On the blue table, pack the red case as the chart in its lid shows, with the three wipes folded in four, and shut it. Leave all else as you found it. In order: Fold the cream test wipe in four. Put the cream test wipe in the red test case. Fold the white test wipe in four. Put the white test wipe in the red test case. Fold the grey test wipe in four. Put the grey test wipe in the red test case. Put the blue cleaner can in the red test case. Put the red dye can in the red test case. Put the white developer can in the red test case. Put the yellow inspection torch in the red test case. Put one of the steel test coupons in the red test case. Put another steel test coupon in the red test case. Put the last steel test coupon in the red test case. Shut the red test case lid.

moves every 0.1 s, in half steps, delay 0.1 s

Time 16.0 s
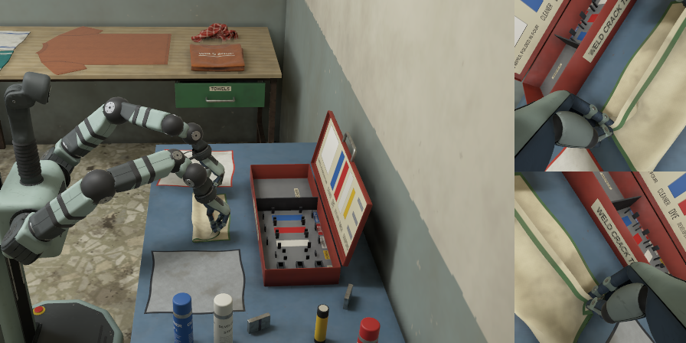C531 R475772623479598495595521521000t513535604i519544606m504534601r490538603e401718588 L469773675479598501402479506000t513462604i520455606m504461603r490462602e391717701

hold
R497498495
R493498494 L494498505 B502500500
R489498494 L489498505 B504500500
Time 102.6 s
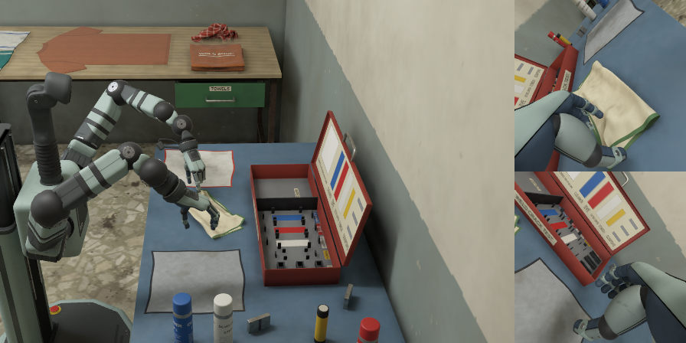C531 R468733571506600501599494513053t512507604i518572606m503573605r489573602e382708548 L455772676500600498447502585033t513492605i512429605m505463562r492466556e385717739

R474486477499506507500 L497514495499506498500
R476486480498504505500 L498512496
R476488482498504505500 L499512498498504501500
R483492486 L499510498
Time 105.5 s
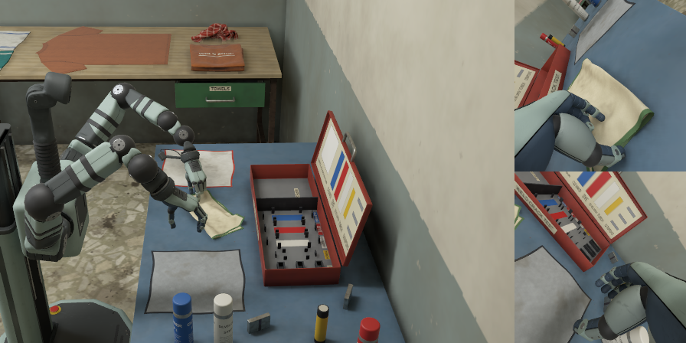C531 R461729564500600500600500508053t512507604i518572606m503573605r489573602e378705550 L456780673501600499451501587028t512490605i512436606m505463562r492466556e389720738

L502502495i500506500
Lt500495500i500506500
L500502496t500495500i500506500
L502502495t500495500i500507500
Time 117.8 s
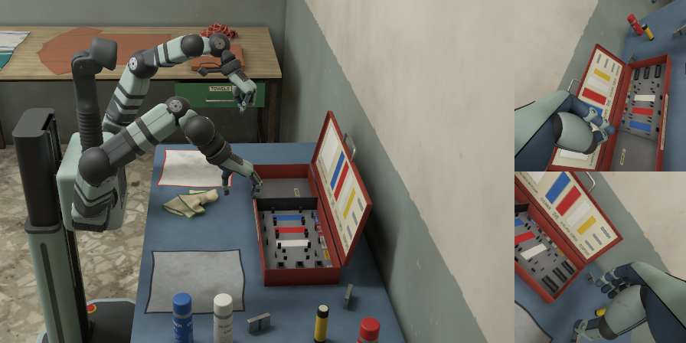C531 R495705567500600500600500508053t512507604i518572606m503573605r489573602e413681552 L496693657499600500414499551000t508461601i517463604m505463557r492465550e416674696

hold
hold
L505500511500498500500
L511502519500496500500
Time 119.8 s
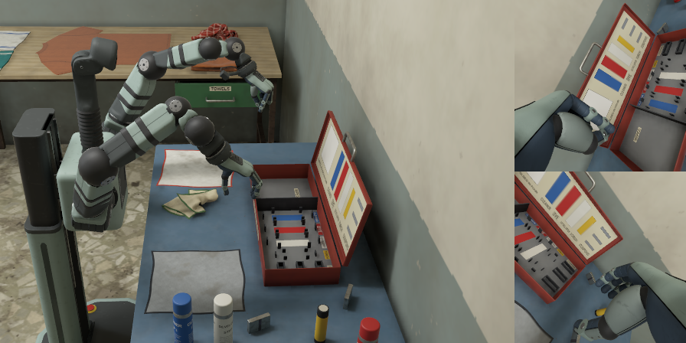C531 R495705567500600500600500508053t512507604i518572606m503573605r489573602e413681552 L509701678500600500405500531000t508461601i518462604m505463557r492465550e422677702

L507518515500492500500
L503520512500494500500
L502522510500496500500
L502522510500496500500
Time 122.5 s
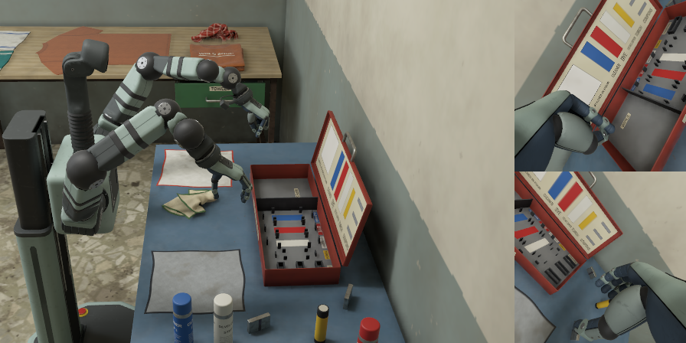C531 R486705561499600499600501508053t512507604i518572606m503573605r489573602e403681545 L505724678500600500402500519000t508461601i518462604m505463557r492465550e414680708

L502502499500498500500 B452471500
B458474500
B467479500
B478486500
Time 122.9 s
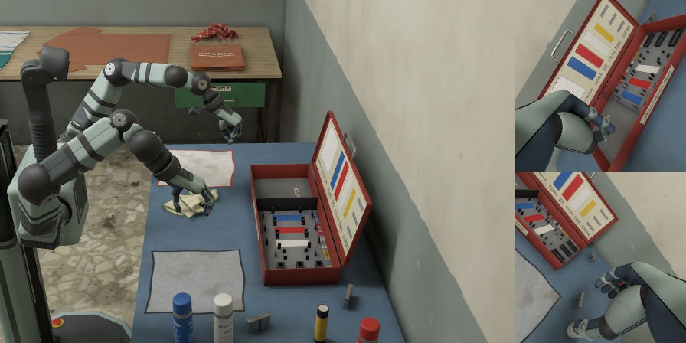C531 R465704545500600500600500508053t512507604i518572606m503573605r489573602e384681531 L484723662500600500402500518000t508461601i518462604m505463557r492465550e395680693

B490494500
hold
hold
hold
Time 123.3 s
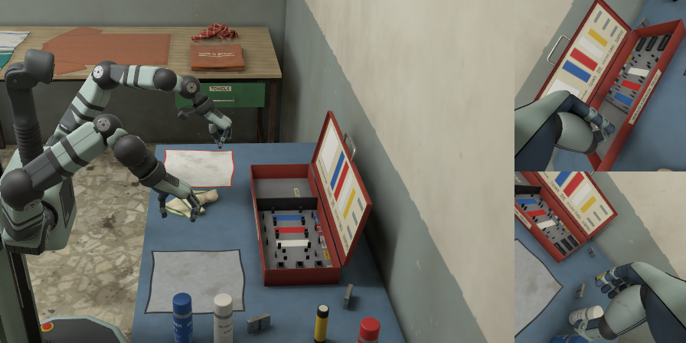C531 R460704541500600500600500508053t512507604i518572606m503573605r489573602e378681527 L479724658500600500402500518000t508461601i518462604m505463557r492465550e390681689

hold
hold
hold
hold
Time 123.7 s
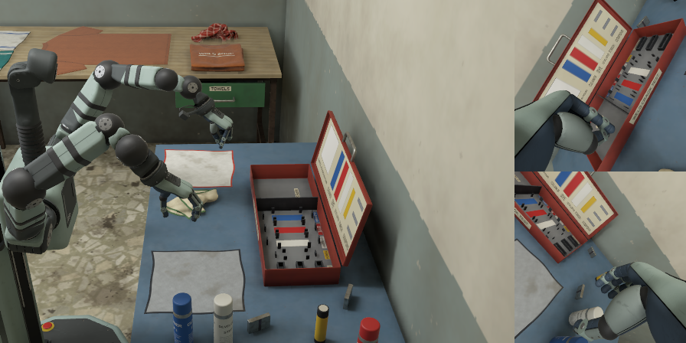C531 R460704541500600500600500508053t512507604i518572606m503573605r489573602e378681527 L479724658500600500402500518000t508461601i518462604m505463557r492465550e390680689

hold
hold
Li501498500
Lt501505501i501493502m500501503r500500501
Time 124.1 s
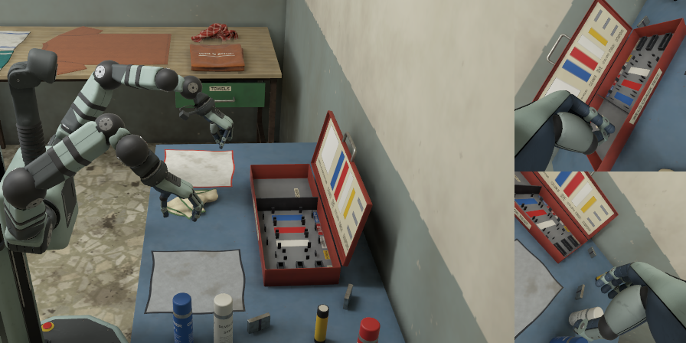C531 R461705542500600500600500508053t512507604i518572606m503573605r489573602e378681527 L479724659500600500402500518000t508461601i518462604m505463557r492465550e390680689

Lt498520504i501479504m500500516r500504509
Lt500533504i502463504m499486537r499496534
Lt502543501i503456499m498461544r497467550
Lt503534498i501469497m499453532r498445541
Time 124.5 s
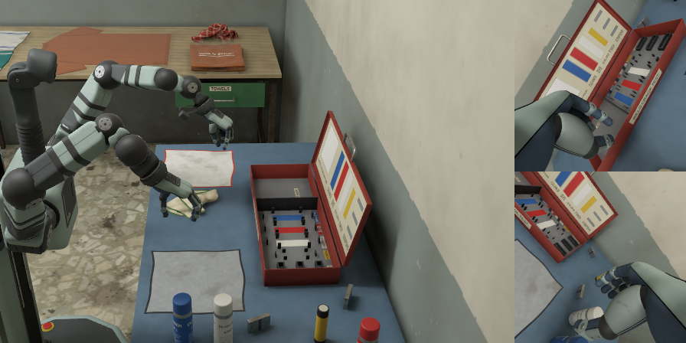C531 R460704541500600500600500508053t512507604i518572606m503573605r489573602e378681527 L479724659500600500402500518010t507477604i519444608m505464574r492469562e390680689

Lt503521497i499482496r499452520
Lt502509498
Lm500488499r500489499
Lt501501500r500493499
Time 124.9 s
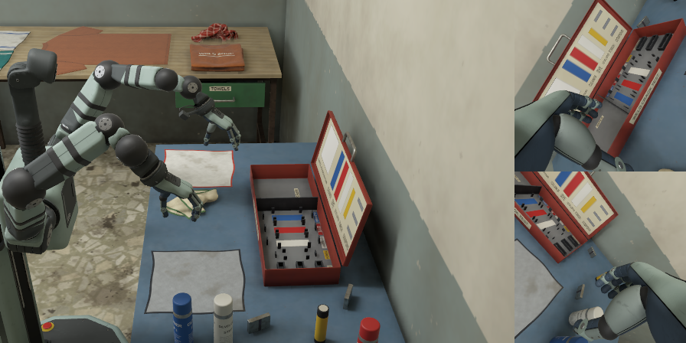C531 R460704541500600500600500508053t512507604i518572606m503573605r489573602e378681527 L479724659500600500402500518081t511510603i519412605m504418606r490417603e390680689

Li499499500
Li499500500m500498500
Lt501500500i499500500
Lr500499500
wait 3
L485504500500492500500t500491502i500503501m500503500r500503500
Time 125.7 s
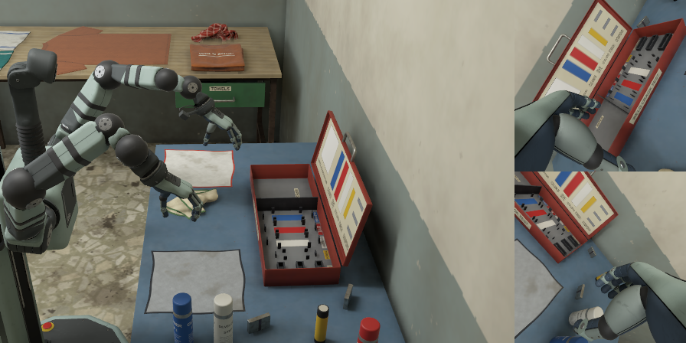C531 R460704541500600500600500508053t512507604i518572606m503573605r489573602e378681527 L479724659500600500402500518081t512511603i518411604m504410605r490410602e390680689

L472510497500484500500t500488502i500506501m500507500r500507500
L465514496500480500500t500485501i500509501m500510500r500509500
L463516495500480500500t500487500i500510500m500511500r500510500
L461520496500478500500t500489500i500510500m500511500r500511500
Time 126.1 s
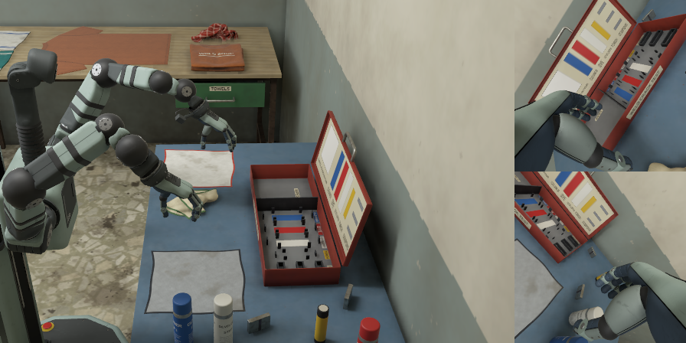C531 R460704541500600500600500508053t512507604i518572606m503573605r489573602e378681527 L474726658500600500400500508071t513500605i518417606m504416605r490416602e387679690

L461522496500474500500t500496500i500510500m500511500r500511500
L460526494500472500500t500496500i500501500m499500500r500506500
L457528493500472500500t501488499i500504500m500501500r500505500
L457530493500472500500t500498500i500501500m500502500r500501500
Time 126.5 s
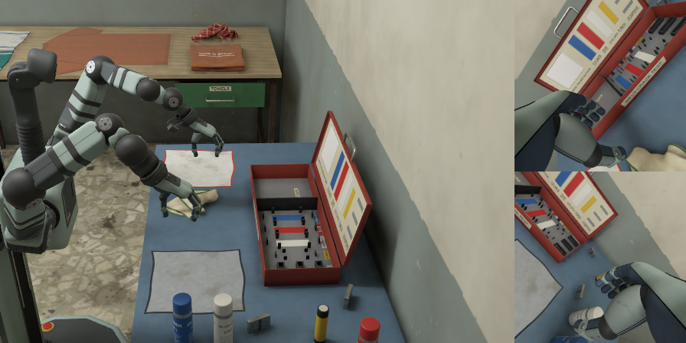C531 R460704542500600500600500508053t512507604i518572606m503573605r489573602e378681527 L466731657500600500401500489051t513491604i518428606m504428605r490428602e383677691

L457532493500470500500i500504500m500505500r500503500
L460534494498468501500i500504500m500505500
L460536494498470501500t500493499i500504500m500501500
L462538493500470500500t501482497i499509499m500503499
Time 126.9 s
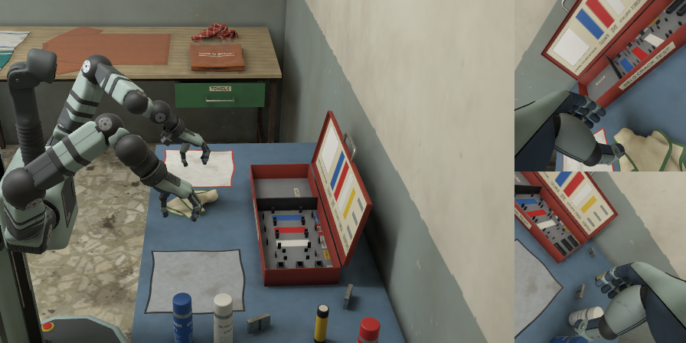C531 R460704541500600500600500508053t512507604i518572606m503573605r489573602e378681527 L457738655500600500406500466045t513488604i518431605m503430605r490431602e382676688

L464538494500468500500t500502500i500501500m500501500
L467540495500470500500
L467540495502474499500i500496500
L469542495502476499500
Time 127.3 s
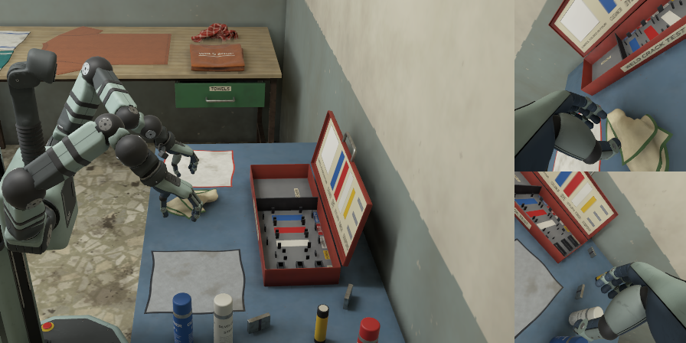C531 R460704541500600500600500508053t512507604i518572606m503573605r489573602e378681527 L450747653501600500416501446038t513484604i518434605m503432605r490432602e383675682

L471542496500476500500e508502461
L474542497500476500500e508502461
L477540498502478499500
L480538496500480500500e514508465
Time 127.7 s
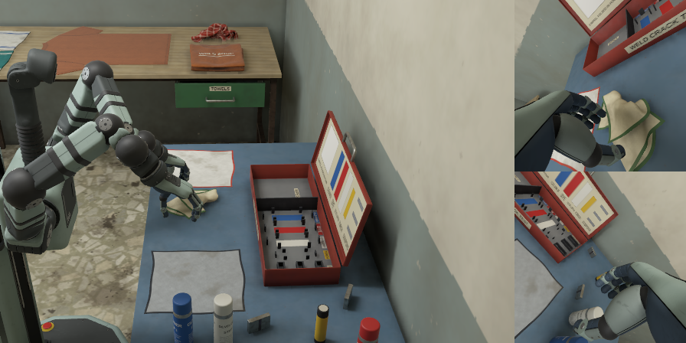C531 R460705541500600500600500508053t512507604i518572606m503573605r489573602e378681527 L443756652501600501428502431044t513489604i517433605m503432605r490432602e385676674

L483536497499480498500e507506462
L484532499499482498500e509508467
L486528498500486500500
L491518500500492500500
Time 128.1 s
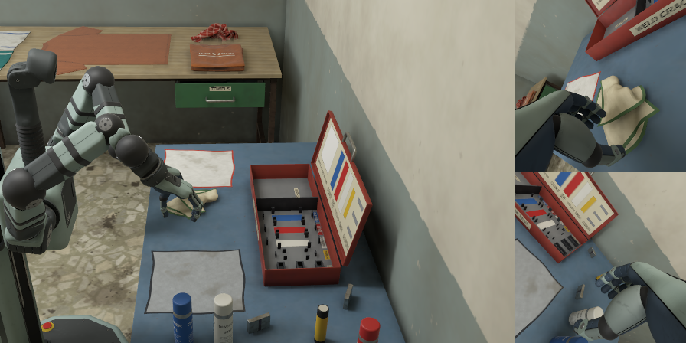C531 R460705541500600500600500508053t512507604i518572606m503573605r489573602e378681527 L440765651502600502439503421044t513489604i517433605m503432605r490432602e388677667

hold
hold
hold
L499504503
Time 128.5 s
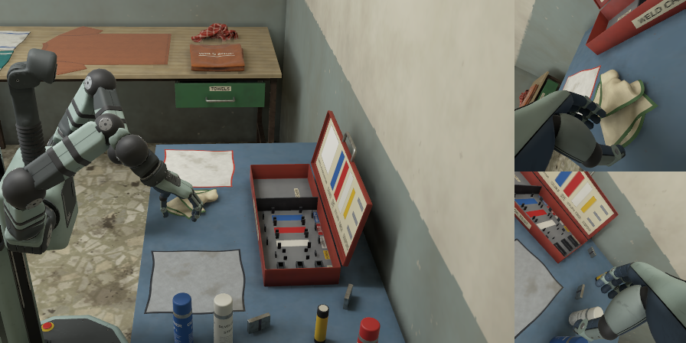C531 R460704541500600500600500508053t512507604i518572606m503573605r489573602e378681527 L439767651502600502442503419045t513489604i517433605m503432605r490432602e389678665

L500514504
L501524506
L502532508
L502534508
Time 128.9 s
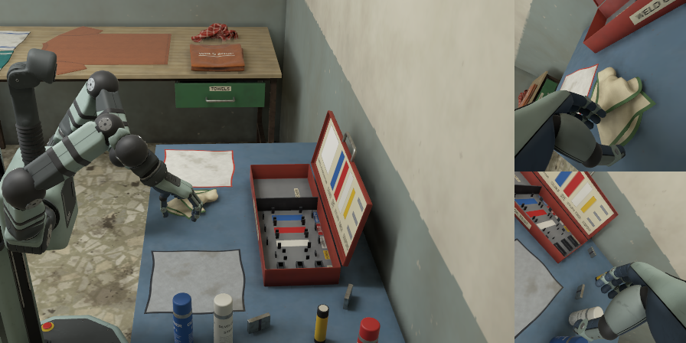C531 R460705541500600500600500508053t512507604i518572606m503573605r489573602e378681527 L439771652502600502442503419045t513489604i517433605m503432605r490432602e391679665

L502532508
L502530508
L500528509
L499520507
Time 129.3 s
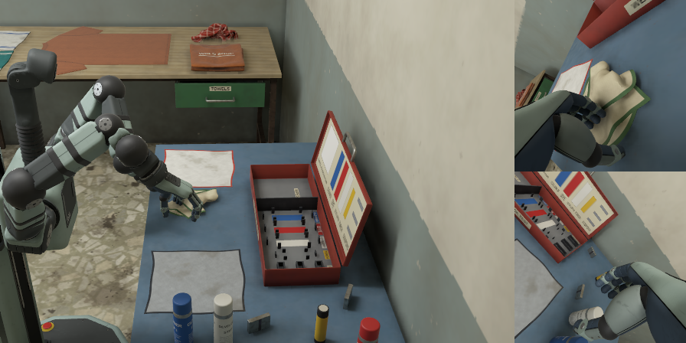C531 R460705541500600500600500508053t512507604i518572606m503573605r489573602e378681527 L440778653502600502442503419044t513489604i517433605m503432605r490432602e395682664

L500510504500500500500
hold
L498504501t500499500
hold
L498502501
Lm500501500
hold
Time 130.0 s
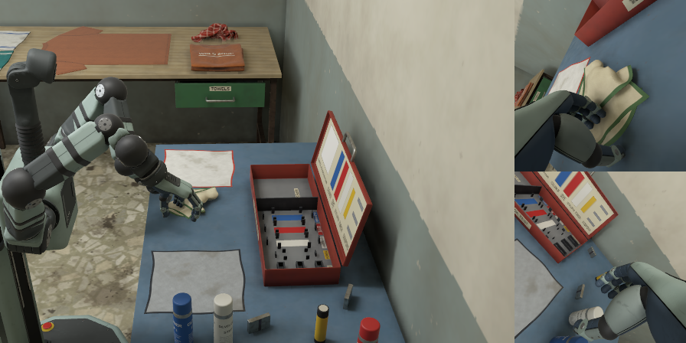C531 R460705541500600500600500508053t512507604i518572606m503573605r489573602e378681527 L440780654501600502442502419045t512489604i517433605m503432605r490432602e397684664

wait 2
Lt500496500i500503500m500503500r500504500
L497500503t500494500i500505500m500505500r500505500
Lm500505500r500505500
L500500504500500500500i500505500m500505500r500505500
L501500506t500496500i500504500m500505500r500506500
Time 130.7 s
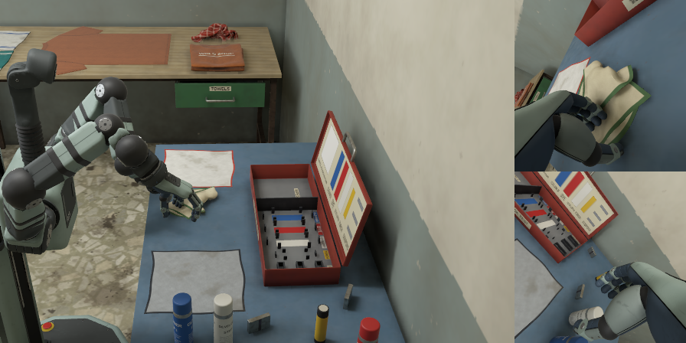C531 R460705541500600500600500508053t512507604i518572606m503573605r489573602e378681527 L440780654501600502442502419037t512486604i517437605m503437605r490436602e397684664

L503500507t500496500i500504500m500505500r500506500
L503500505t500496500i500504500m500505500r500506500
L501500506t500496500i500504500m500505500r500506500
L501500506t500495500i500504500m500505500r500506500
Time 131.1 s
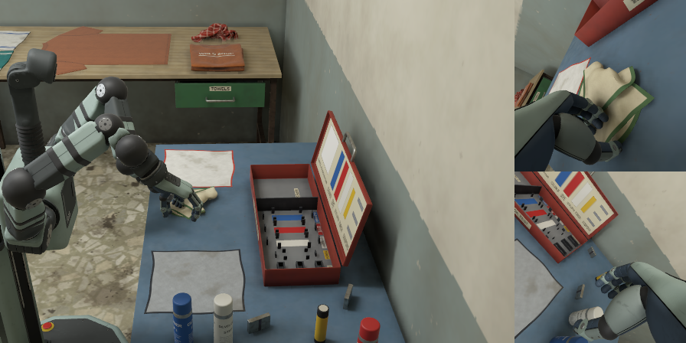C531 R460704541500600500600500508053t512507604i518572606m503573605r489573602e378681527 L441780655501600502442502419028t512483604i517442605m503442605r490443602e397684665

L501502506t500495500i500504500m500505500r500506500
L501502506t500495500i500504500m500505500r500506500
L501502506t500495500i500504500m500505500r500506500
L503502505t500494500i500504500m500505500r500506500
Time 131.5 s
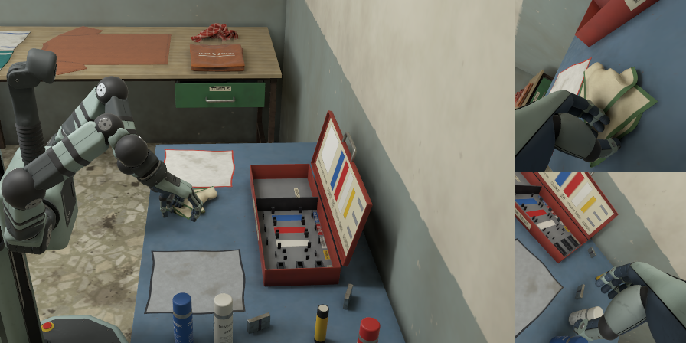C531 R460704541500600500600500508053t512507604i518572606m503573605r489573602e378681527 L442780656501600502442502419019t512479605i517447605m503448605r490451603e397684665

L503502505t500494500i500504500m500505500r500506500
L501502506t500494500i500504500m500505500r500506499
L501502506t501493500i500504500m500505500r500506499
L501502506t500493500i500505500m500505500r500505500
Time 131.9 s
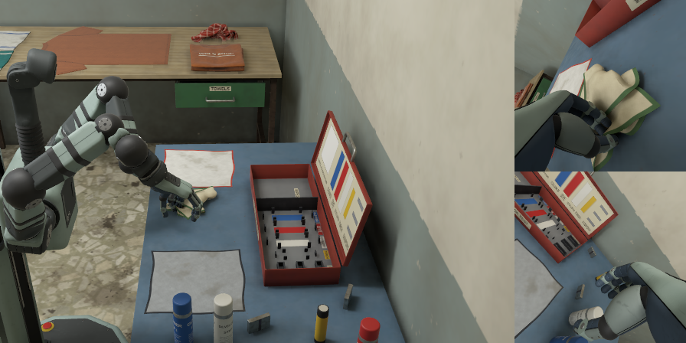C531 R460704541500600500600500508053t512507604i518572606m503573605r489573602e378681527 L442780657501600502442502419009t512474605i517452605m503454605r490458602e397684666

Lt500493499i500505500m500505500r500503500
Lt500492499i500505500m500506500
Lt500492499i500506499
Lt500496499i500506498m500501499
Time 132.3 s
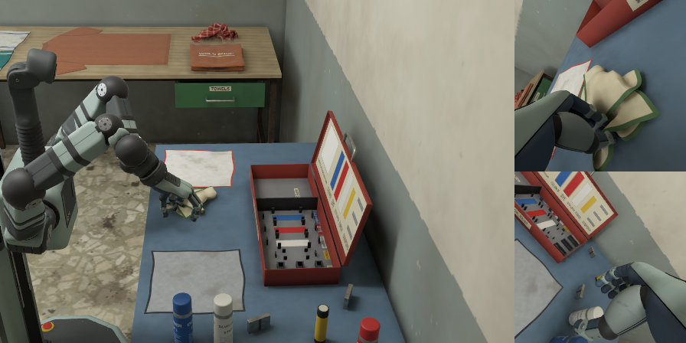C531 R460704541500600500600500508053t512507604i518572606m503573605r489573602e378681527 L443780657502600502442503419002t512471606i517455606m503459606r490462602e397684666

Lt501491497m500503498
Lt502482494i499508497m501506497
L498502501t503474490i499513495m501509497
Lt503472488i499514494m501509496
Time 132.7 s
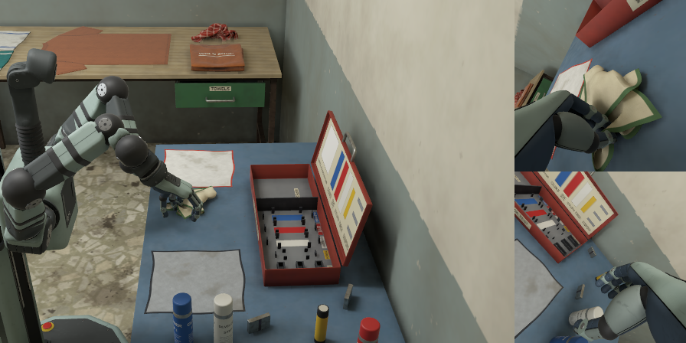C531 R460705541500600500600500508053t512507604i518572606m503573605r489573602e378681527 L443780657501600502442502419000t512470605i517458605m503459606r490462602e397684666

hold
Li502514494
Lt504472488
L496502502
hold
L498500501
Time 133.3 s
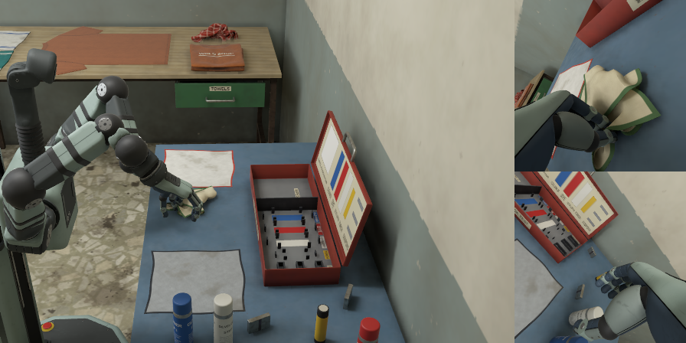C531 R460704541500600500600500508053t512507604i518572606m503573605r489573602e378681527 L443780657501600502442502419000t513470606i518458606m502460606r490462602e397684666

L499492503
L499484503498502501500
L501476502
L501470502498502501500t502472488
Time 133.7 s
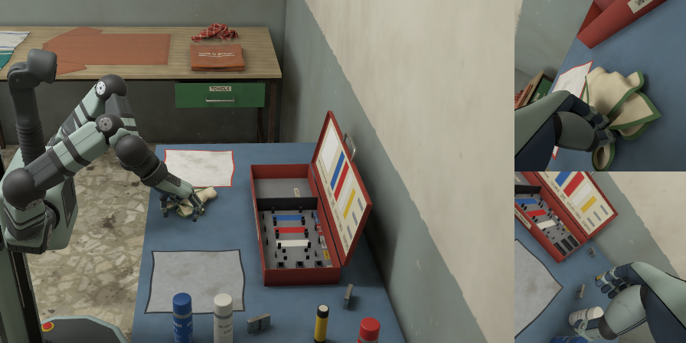C531 R461705541500600500600500508053t512507604i518572606m503573605r489573602e378681527 L443777657501600501441502419000t513470606i518458606m502460606r490462602e396683667

L502466504
L504464505498502501500
L504464505498504501500
L504462505498506501500
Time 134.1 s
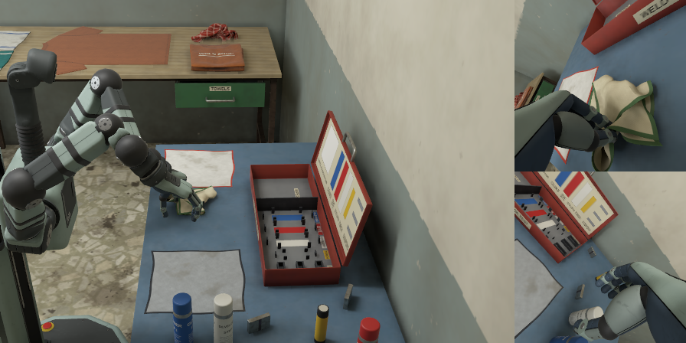C531 R460704541500600500600500508053t512507604i518572606m503573605r489573602e378681527 L444770658500600500440500420000t513470606i518458606m502460606r490462602e392680670

L504460505498508501500
L507460506500510500500
L510458507500512500500
L510458507500512500500
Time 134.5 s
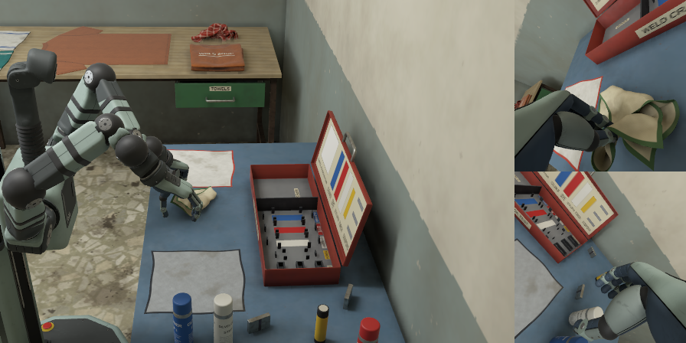C531 R460704541500600500600500508053t512507604i518572606m503573605r489573602e378681527 L446761658499600500435500424000t513470606i518458606m502460606r490462602e387676673

L510456507500512500500
L510456508500514500500
L511454506500514500500
L511454506500512500500t502472488
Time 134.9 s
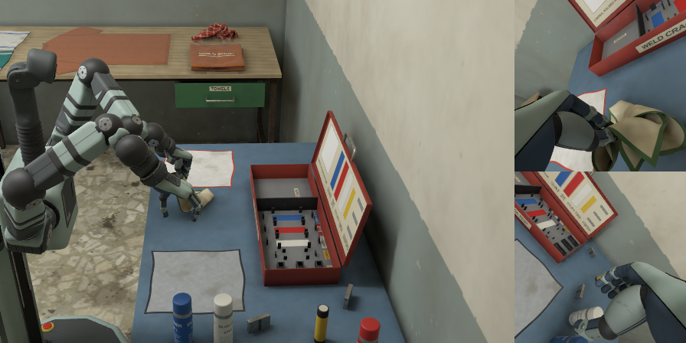C531 R460705541500600500600500508053t512507604i518572606m503573605r489573602e378681527 L449752660499600500427499431000t514470606i518457606m502460606r490462602e382674676

L511452504499514498500
L508452503499518498500
L508454503500522500500i498515493e489498525
L509454500500524500500e498504529
